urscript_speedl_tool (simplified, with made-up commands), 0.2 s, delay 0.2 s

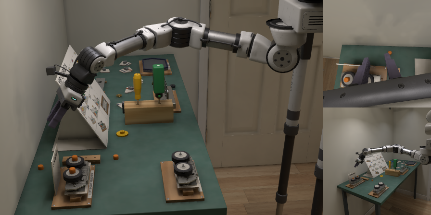R -341 594 1235, -57 79 -21, -34 0 94, 34. Base. Camera 781, -1 41 91, 100 1 0

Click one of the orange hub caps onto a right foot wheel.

speedl(in_tool([-0.015, 0.064, 0.141, 0.00, -0.01, 0.03]), a=5)
rq_move(176)
set_base([0.000, 0.000, 0.00])
